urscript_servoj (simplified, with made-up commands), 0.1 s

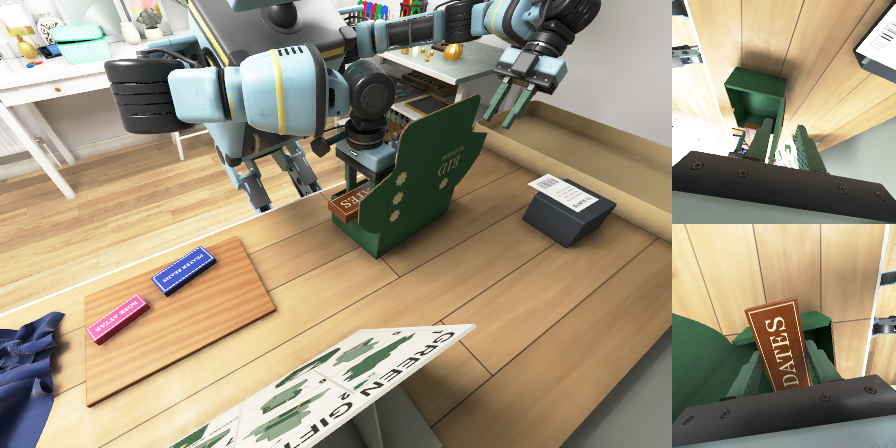R joints 142 25 -102 91 -74 86 -24, 542 -99 115, 0 0 -100, -100 3 0, 57. L joints 138 36 -89 64 -54 87 -60, 630 193 216, -3 -55 -84, 100 -3 -1, 32. Torso joints 293. Base. Camera 888 -439 503, -57 44 -69, 63 77 -2
right: servoj([2.4777, 0.4302, -1.7740, 1.5941, -1.2873, 1.4956, -0.4178])
right: rq_move(122)
left: servoj([2.4124, 0.6334, -1.5564, 1.1237, -0.9441, 1.5248, -1.0469])
left: rq_move(181)
set_torso([0.293])
set_base([0.000, 0.000, 0.0000])

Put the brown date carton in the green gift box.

right: servoj([2.4681, 0.2948, -1.7743, 1.5076, -1.2763, 1.4740, -0.3738])
right: rq_move(128)
set_base([0.000, 0.000, 0.0005])
